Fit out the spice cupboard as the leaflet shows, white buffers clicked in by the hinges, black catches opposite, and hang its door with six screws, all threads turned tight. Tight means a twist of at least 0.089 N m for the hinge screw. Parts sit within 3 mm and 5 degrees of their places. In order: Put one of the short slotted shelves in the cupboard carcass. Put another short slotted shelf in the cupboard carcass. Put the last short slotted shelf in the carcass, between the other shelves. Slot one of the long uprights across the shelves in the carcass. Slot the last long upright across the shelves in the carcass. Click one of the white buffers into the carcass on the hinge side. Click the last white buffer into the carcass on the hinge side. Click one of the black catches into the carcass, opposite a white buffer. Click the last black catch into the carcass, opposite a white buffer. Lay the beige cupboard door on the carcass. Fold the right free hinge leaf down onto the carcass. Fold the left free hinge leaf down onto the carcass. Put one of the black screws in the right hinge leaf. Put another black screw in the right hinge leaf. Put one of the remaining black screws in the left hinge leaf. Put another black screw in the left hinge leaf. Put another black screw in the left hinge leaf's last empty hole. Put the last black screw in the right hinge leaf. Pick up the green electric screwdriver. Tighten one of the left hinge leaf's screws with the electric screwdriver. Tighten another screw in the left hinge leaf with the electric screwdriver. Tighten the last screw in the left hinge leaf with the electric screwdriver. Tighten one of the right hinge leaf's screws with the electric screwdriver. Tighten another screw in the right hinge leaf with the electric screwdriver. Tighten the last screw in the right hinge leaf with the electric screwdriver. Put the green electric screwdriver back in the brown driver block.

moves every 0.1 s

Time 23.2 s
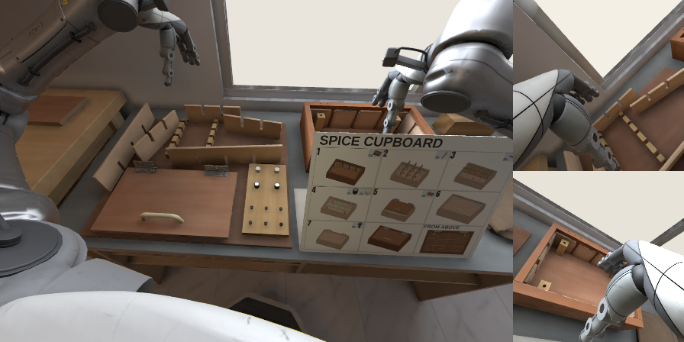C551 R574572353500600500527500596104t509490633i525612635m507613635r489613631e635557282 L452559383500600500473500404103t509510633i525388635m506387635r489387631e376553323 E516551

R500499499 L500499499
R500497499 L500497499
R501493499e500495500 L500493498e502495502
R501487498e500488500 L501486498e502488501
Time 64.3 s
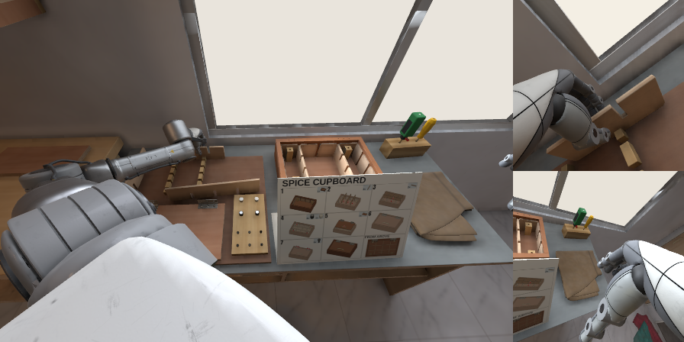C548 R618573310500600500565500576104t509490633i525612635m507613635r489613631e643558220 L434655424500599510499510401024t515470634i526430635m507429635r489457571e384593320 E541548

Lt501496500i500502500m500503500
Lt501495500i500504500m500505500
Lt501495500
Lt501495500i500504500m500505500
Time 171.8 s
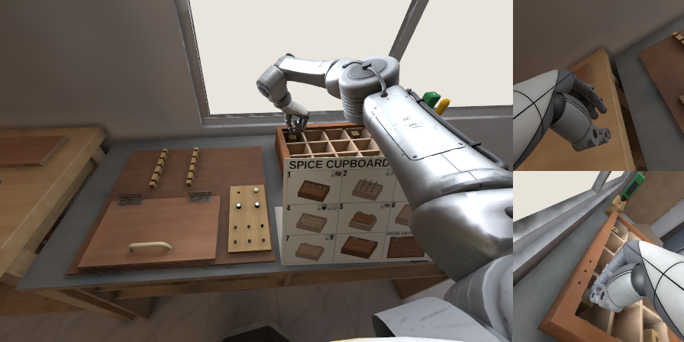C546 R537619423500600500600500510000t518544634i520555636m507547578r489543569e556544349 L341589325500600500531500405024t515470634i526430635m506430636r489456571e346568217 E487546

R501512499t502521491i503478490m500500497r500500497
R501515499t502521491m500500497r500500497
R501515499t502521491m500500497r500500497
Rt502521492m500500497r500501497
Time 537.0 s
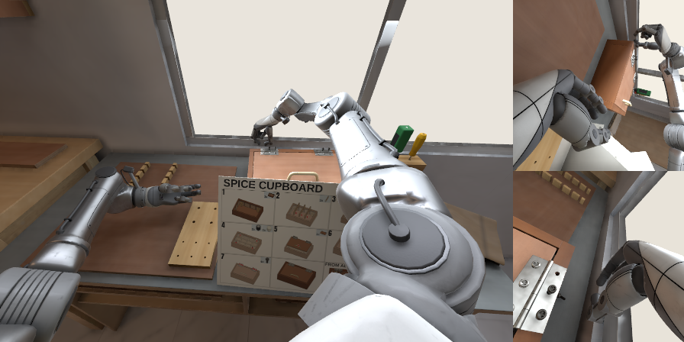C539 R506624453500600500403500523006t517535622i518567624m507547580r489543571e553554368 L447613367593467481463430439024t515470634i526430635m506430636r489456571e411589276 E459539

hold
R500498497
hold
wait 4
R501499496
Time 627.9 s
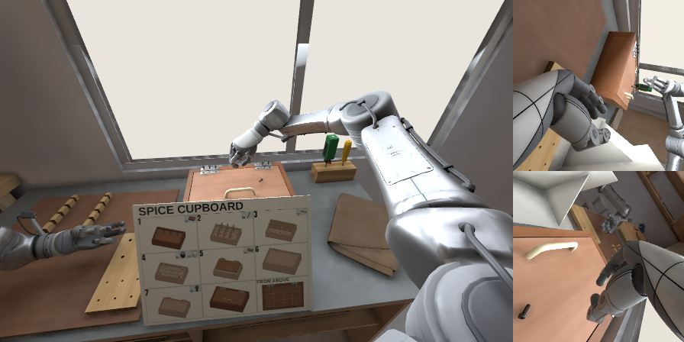C535 R481606413471595514420484443006t517535622i518567624m507546580r489543571e564540356 L398614344595468495473430434024t515470634i526430635m506430636r489456571e371609243 E474535

R476478521500530519500e518499496
R484478523498533516500e520499495
R493482522495535514500e521497494
R503487520493536511500e521497494
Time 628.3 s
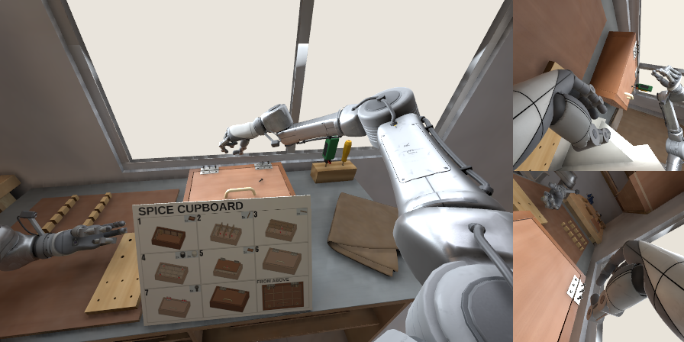C535 R473597423459587527409463483006t517535622i518567624m507546580r489543571e572538354 L398614344595468495473430434024t515470634i526430635m506430636r489456571e371609243 E474535

R513495516490537507500e521496493
R521504510487536503500
R527512501485533499500
R532518493484530495500e517497493
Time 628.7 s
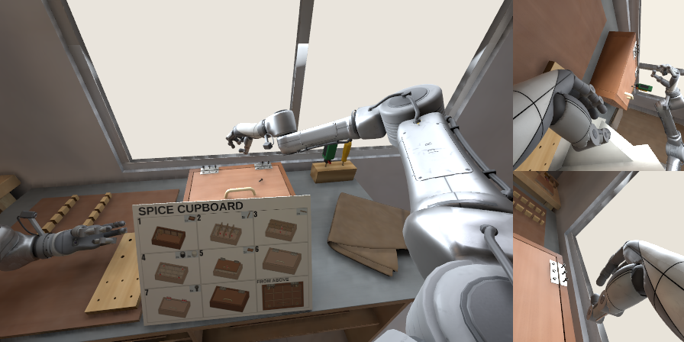C535 R481598428469591529415460535006t517535622i518567624m507546580r489543571e581536351 L398614344595468495473430434024t515470634i526430635m506430636r489456571e371609243 E474535

R533522484483527493500e515495493
R533524476483523491500e514496493
R531522473484520490500e511496494
R529520472486516490500e506494496
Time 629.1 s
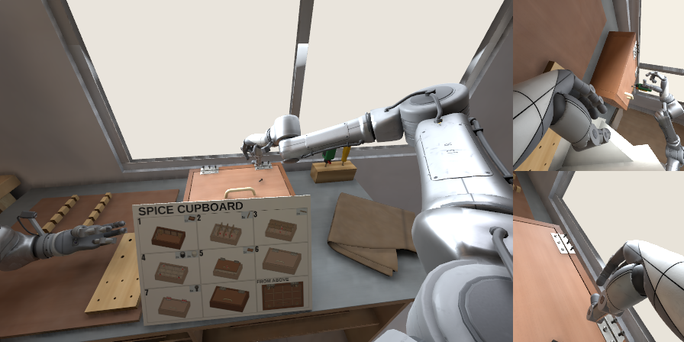C535 R495608420487598514430481569006t517535622i518567624m507546580r489543571e589534348 L398614344595468495473430434024t515470634i526430635m506430636r489456571e371609243 E474535

R524516473488512491500e504495497
R519511477490509492500e503497498
R513508483493505494500
R507504490496503497500
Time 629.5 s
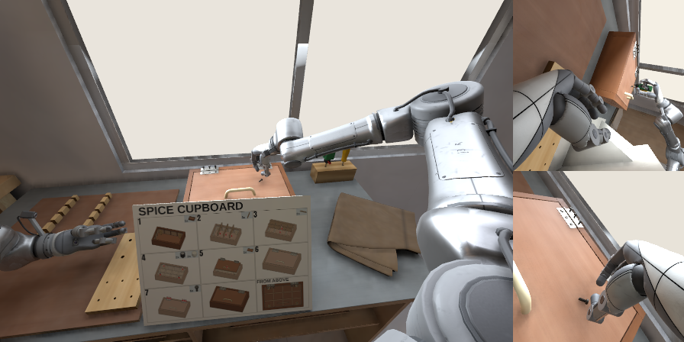C535 R503614410499600501439498579006t517535622i518567624m507546580r489543571e592533346 L398614344595468495473430434024t515470634i526430635m506430636r489456571e371609244 E474535

hold
R500499498500500499500
hold
hold
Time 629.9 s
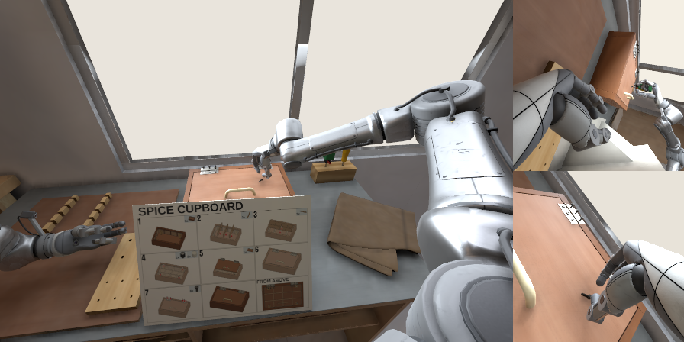C535 R504614409500600500440500580006t517535622i518567624m507546580r489543571e592533346 L398615344595468495473430434024t515470634i526430635m506430636r489456571e371609243 E474535

R501507499
R501514498500499500500
R501515498
R500510499
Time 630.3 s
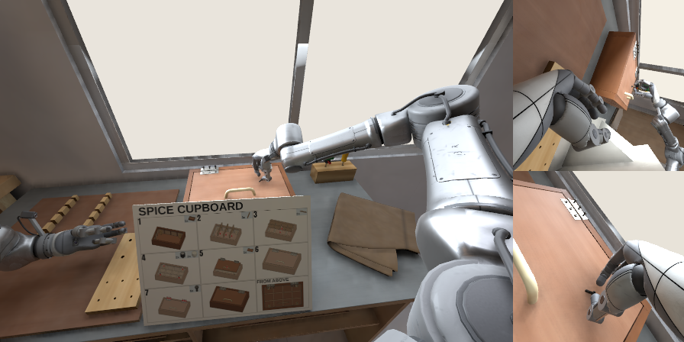C535 R504619409500600500439500579006t517535622i518567624m507546580r489543571e591535346 L398615344595468495473430434024t515470634i526430635m506430636r489456571e371609243 E474535

R500505499
R500501498
hold
hold
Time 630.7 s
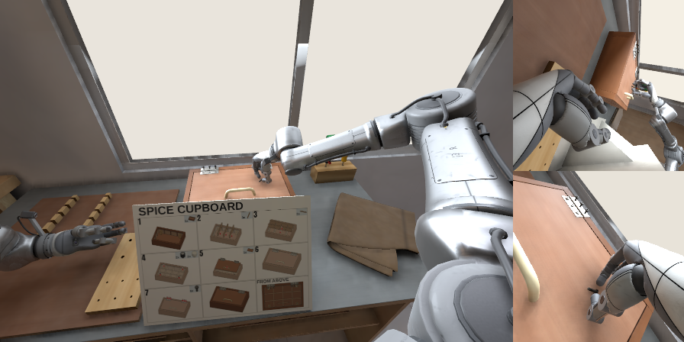C535 R504620409500600500439500579006t517535622i518567624m507546580r489543571e591536347 L398615344595468495473430434024t515470634i526430635m506430636r489456571e371609243 E474535

hold
hold
hold
R501500499
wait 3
Rt500504500i500496500
R500500499t501505500i501494500
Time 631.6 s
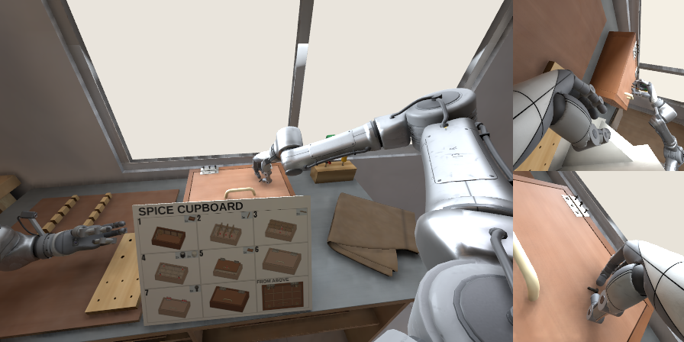C535 R505621409500600500439500579005t517535622i518567624m507546580r489543571e592537346 L398615344595468495473430434024t515470634i526430635m506430636r489456571e371609243 E474535

Rt501505500
Rt501505500i501494500
Rt501505500i500494500
Rt500501500i500499500
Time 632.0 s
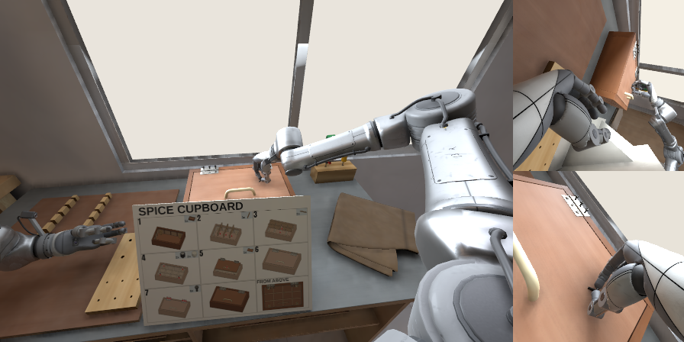C535 R504621409500600500439500579000t518541623i519560625m507546580r489543571e592537347 L398615344595468495473430434024t515470634i526430635m506430636r489456571e371609243 E474535

Rt500503498i500497497r500500499
Rt500505497i501495496m500500497r500500497
Rt500505498
Rt500505499m500500496r500500497
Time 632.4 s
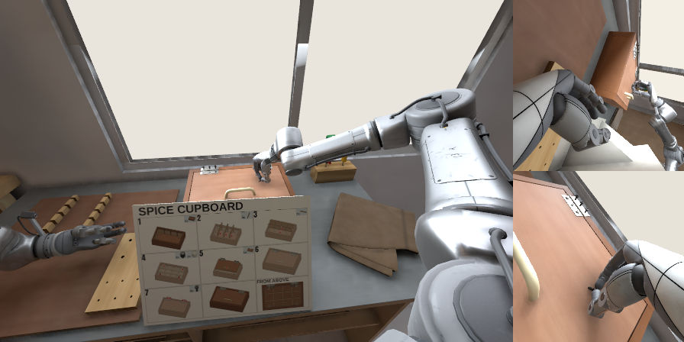C535 R505621409500600500439500579000t518541622i519559623m507547577r489544569e591537347 L398615344595468495473430434024t515470634i526430635m506430636r489456571e371609243 E474535

Ri501496499m500500497r500500497
Rt500505498m500500497r500500497
Rt500505498m500500497r500500497
hold
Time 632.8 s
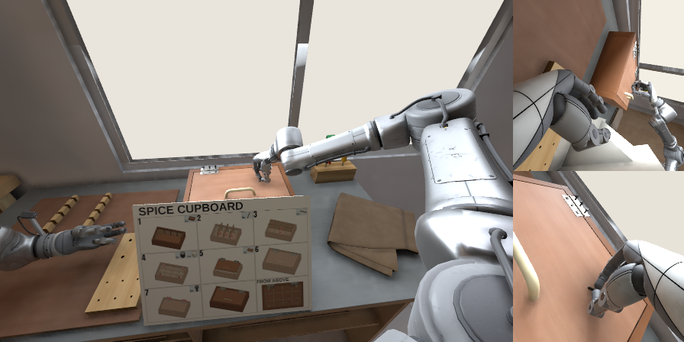C535 R505621409500600500439500579000t518542622i520559624m507547574r489544565e591537347 L398615344595468495473430434024t515470634i526430635m506430636r489456571e371609244 E474535

Rt500505498m500500497r500501498
hold
hold
R500499499t500505498m500501498r500501499
R500498499
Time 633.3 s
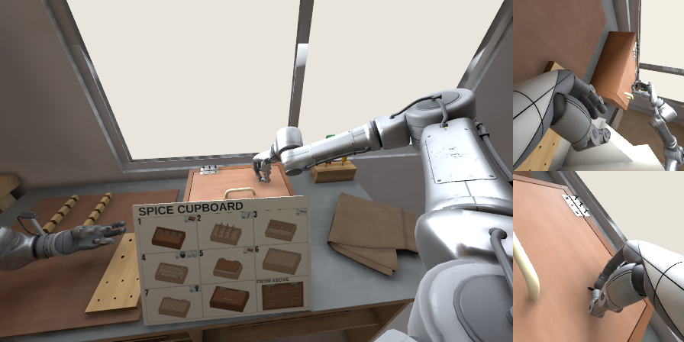C535 R504621409500600500439500579000t518542622i520559624m507547570r489545563e591537347 L398615344595468495473430434024t515470634i526430635m506430636r489456571e371609244 E474535

hold
R500497499
R500496499
R500495499
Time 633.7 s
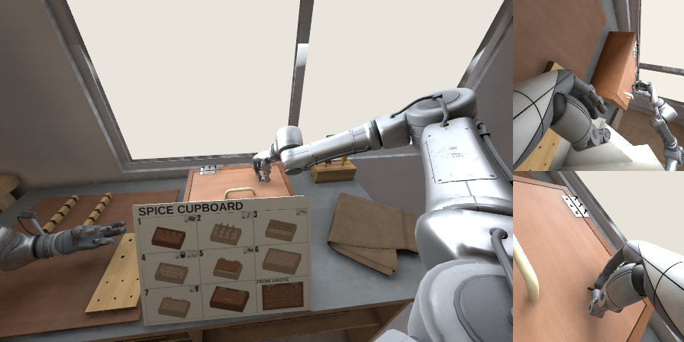C535 R504620409500600500439500579000t518542622i520560624m507548569r489545562e592536346 L398615344595468495473430434024t515470634i526430635m506430636r489456571e371609243 E474535

R500495498
hold
hold
hold
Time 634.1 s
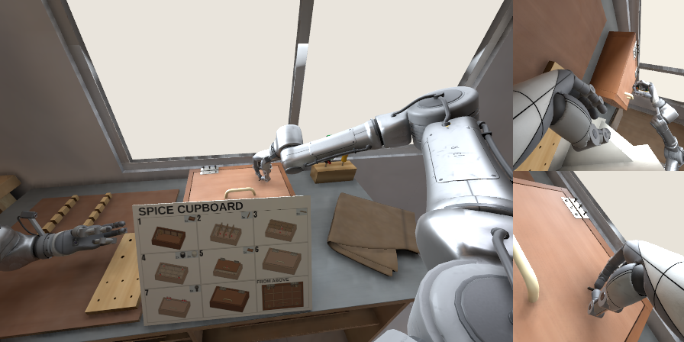C535 R504619409500600500439500579000t518542622i520560624m507548569r489545562e592536346 L398615344595468495473430434024t515470634i526430635m506430636r489456571e371609243 E474535

R500492501503498497500
R499486503507496495500
R497488505511494492500
R496495506513492491500
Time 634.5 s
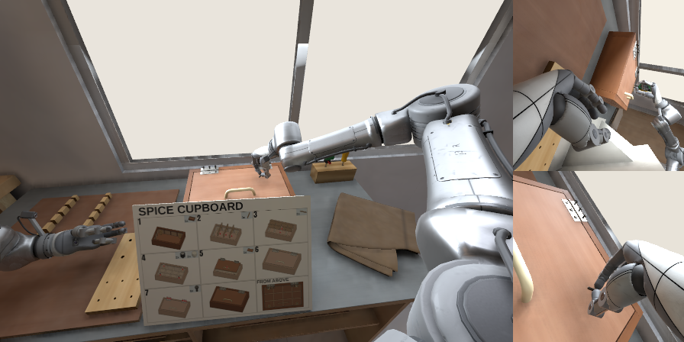C535 R504616411506599509435497576000t518542622i520560624m507548569r489545562e591535346 L398615344595468495473430434024t515470634i526430635m506430636r489456571e371609244 E474535

R496499507514491490500
R497499507514491490500
R497499507514491490500
R497499507514491490500
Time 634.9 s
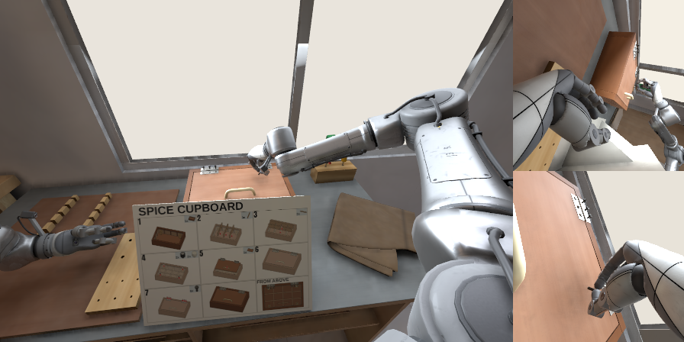C535 R503615415518594530425493566000t518542622i520560624m507548569r489545562e589537348 L398615344595468495473430434024t515470634i526430635m506430636r489456571e371609243 E474535

R497500507514491490500e491505505
R497500507514492490500
R497500507514492490500
R497500507514491490500
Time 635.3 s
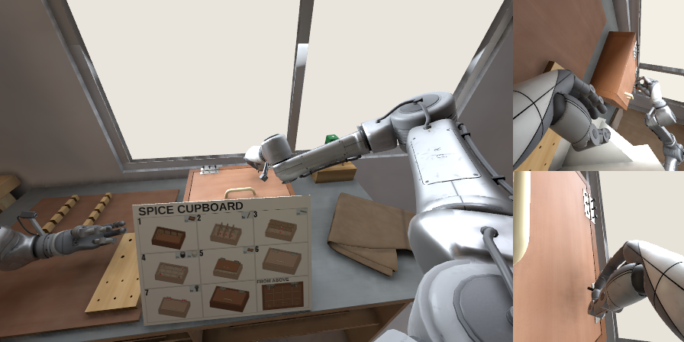C535 R502615420526583550417493555000t518542622i520560624m507548569r489545562e586539350 L398614344595468495473430434024t515470634i526430635m506430636r489456571e371609243 E474535

R498500508515491489500
R498500508515491490500
R498501507514491490500
R498501507514491490500
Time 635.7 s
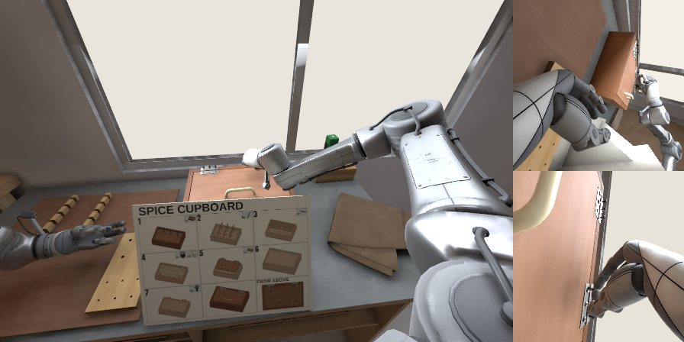C535 R501615424529566569410496543000t518542622i520560624m507548569r489545562e584543351 L398614344595468495473430434024t515470634i526430635m506430636r489456571e371609243 E474535

R499500507513492491500
R499501505511493492500
R500500503507496495500e495503502
hold
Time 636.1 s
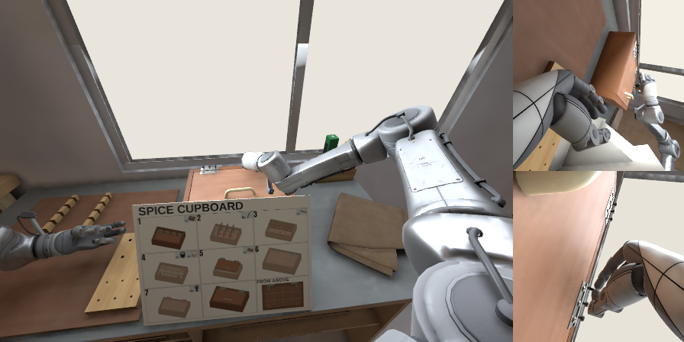C535 R501614427529551581406500533000t518542622i520560624m507548569r489545562e583546351 L398614344595468495473430434024t515470634i526430635m506430636r489456571e371608243 E474535

hold
hold
R499499510
R498499521
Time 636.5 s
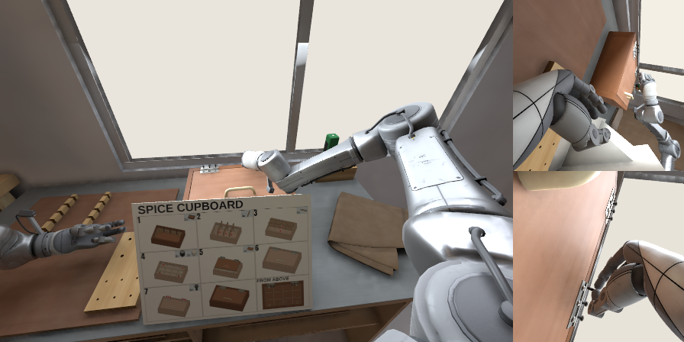C535 R500613429529551581406500533000t518542622i520560624m507548569r489545562e582545352 L398613344595468495473430434024t515470634i526430635m506430636r489456571e371608243 E474535

R498500524
R499501519
R499502511
R499503505
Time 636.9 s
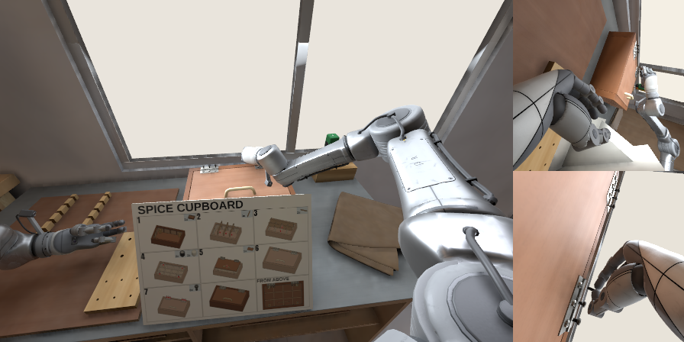C535 R500614437529551581406500534000t518542622i520560624m507548569r489545562e579547353 L398613344595468495473430434024t515470634i526430635m506430636r489456571e371608243 E474535

R500502501
R500501499
hold
hold
